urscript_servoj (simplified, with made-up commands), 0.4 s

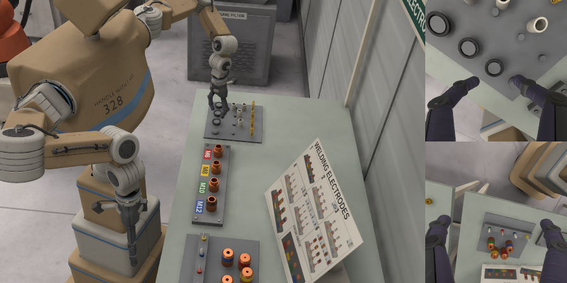R joints 131 51 -131 125 -70 15 38, 318 -342 275, 0 0 -100, -50 87 0, 126, tips 0 -74 146, 0 74 147. L joints 83 83 -121 114 -55 -15 -93, 216 475 76, 0 0 -100, 87 -50 0, 48, tips 0 32 146, 0 -32 146. Torso joints 657. Base. Camera 758 -942 1245, -27 70 -66, 92 39 4
right: servoj([2.2789, 0.8861, -2.2778, 2.1855, -1.2197, 0.2703, 0.6717])
right: rq_move(0)
right: set_thumb([0.000, -0.074, 0.146])
right: set_index([0.000, 0.074, 0.147])
left: servoj([1.4438, 1.4461, -2.1056, 1.9907, -0.9560, -0.2700, -1.6304])
left: rq_move(159)
left: set_thumb([0.000, 0.032, 0.146])
left: set_index([0.000, -0.032, 0.146])
set_torso([0.657])
set_base([0.000, 0.000, 0.0000])

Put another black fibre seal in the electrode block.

left: servoj([1.3720, 1.4064, -2.1325, 1.9316, -0.8520, -0.2782, -1.6638])
left: rq_move(158)
set_base([0.000, 0.000, -0.0001])
